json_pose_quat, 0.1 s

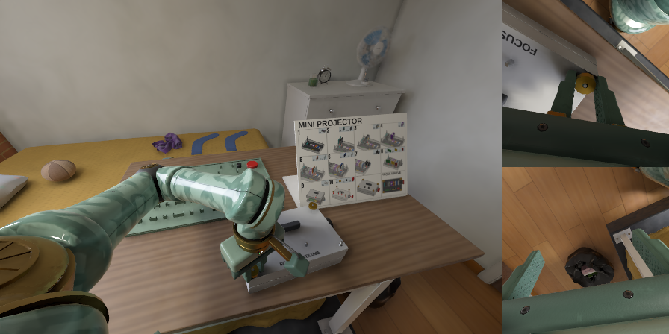R 401 -442 981, 0 0 -100, -56 83 0, 110. L 340 157 882, 0 0 -100, -94 33 0, 23. Base. Head 36 35. Camera 184 51 1284, 66 47 -58, 58 -81 0
{"right": {"position": [0.401, -0.442, 0.981], "rotation": [0.002, 0.292, -0.956, -0.001], "gripper": 0.110}, "left": {"position": [0.340, 0.157, 0.882], "rotation": [0.002, 0.579, -0.816, 0.001], "gripper": 0.023}, "base": [0.000, 0.000, 0.000], "head": [0.620, 0.617]}

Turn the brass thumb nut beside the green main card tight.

{"left": {"position": [0.341, 0.157, 0.881], "rotation": [0.002, 0.571, -0.821, 0.000], "gripper": 0.017}}
